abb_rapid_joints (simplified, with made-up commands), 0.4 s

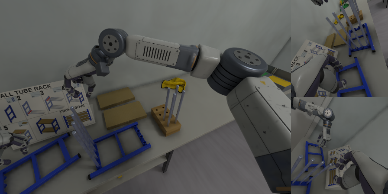R joints 101 4 -83 83 111 -50 -19, 457 226 362, 3 23 -97, -10 97 22, 23, tips 15 28 124, 24 65 125, 7 65 125, -10 40 66, -21 38 59. L joints -46 52 66 125 95 -83 -31, 309 456 206, 0 0 -100, -83 56 0, 30, tips 16 -24 124, 24 -70 126, 6 -70 125, -10 -40 66, -21 -39 60. Torso joints 663. Base. Camera 134 1 632, 75 0 -66, 0 -100 0
T_ROB_R: MoveAbsJ [100.5,3.7,-83.1,82.8,111.4,-49.9,-19.4], v10, fine, tool0;
T_ROB_R: g_MoveTo 22.6;
T_ROB_R: Set_thumb [14.6,27.7,124.1];
T_ROB_R: Set_index [23.9,65.1,124.9];
T_ROB_R: Set_middle [6.7,65.5,124.7];
T_ROB_R: Set_ring [-10.1,40.3,66.4];
T_ROB_R: Set_little [-21.0,38.4,59.2];
T_ROB_L: MoveAbsJ [-45.7,52.4,65.7,124.9,95.2,-83.1,-30.8], v10, fine, tool0;
T_ROB_L: g_MoveTo 30.3;
T_ROB_L: Set_thumb [15.5,-24.4,124.1];
T_ROB_L: Set_index [23.6,-69.6,125.6];
T_ROB_L: Set_middle [6.2,-69.7,125.0];
T_ROB_L: Set_ring [-10.0,-40.2,65.9];
T_ROB_L: Set_little [-21.4,-39.3,59.7];
Set_torso [662.9];
Set_base [0.0,0.0,0.0];

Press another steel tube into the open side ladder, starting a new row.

T_ROB_R: MoveAbsJ [99.5,18.8,-83.1,91.6,112.1,-51.5,-20.3], v300, fine, tool0;
T_ROB_R: g_MoveTo 22.4;
T_ROB_R: Set_thumb [14.6,27.0,124.2];
T_ROB_R: Set_index [24.1,65.5,124.9];
T_ROB_R: Set_middle [6.8,66.2,124.7];
T_ROB_R: Set_little [-20.8,38.6,58.7];
T_ROB_L: MoveAbsJ [-45.7,52.4,65.7,125.0,95.1,-83.1,-30.8], v10, fine, tool0;
T_ROB_L: Set_thumb [15.5,-24.5,124.1];
T_ROB_L: Set_middle [6.2,-70.2,124.9];
T_ROB_L: Set_little [-21.2,-39.3,59.8];
Set_base [-0.1,0.0,0.0];
